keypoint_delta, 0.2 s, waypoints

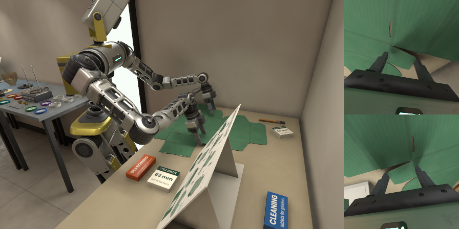R 120 520 815, 35 93 -2, 35 -11 93, 71. L 229 518 1113, 29 93 -21, 33 11 94, 71. Base. Camera 548, -2 43 90, 100 4 0

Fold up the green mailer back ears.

R493496502518497511517487500 L494497503507498479515487488 B500500500
